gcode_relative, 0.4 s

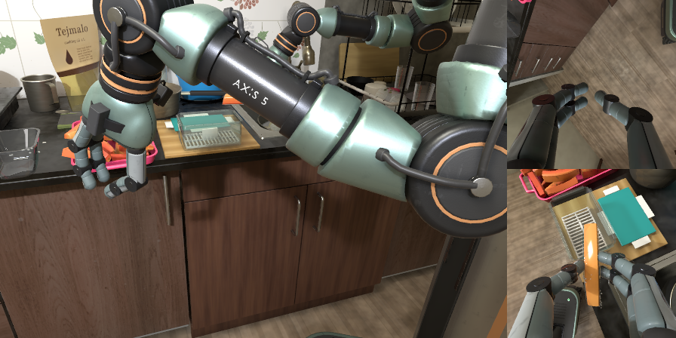R 432 -312 958, 53 8 -84, 15 -99 0, 15, tips 0 -17 145, 12 16 146, -12 15 146. L 503 261 997, 41 -12 -91, -87 25 -42, 9, tips 0 13 145, 12 -13 147, -12 -13 147. Base. Camera 237 636 1238, 16 -87 -46, -98 -20 3

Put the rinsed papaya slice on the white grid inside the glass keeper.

T1 G91 G1 X-0.1 Y0.1 Z0.1 A0.0 B0.0 C0.0 S0.7
T2 G91 G1 X-0.1 Y0.1 Z0.0 A0.0 B0.0 C0.0 S9.0
M100 (base) -14.1 13.0 5.0
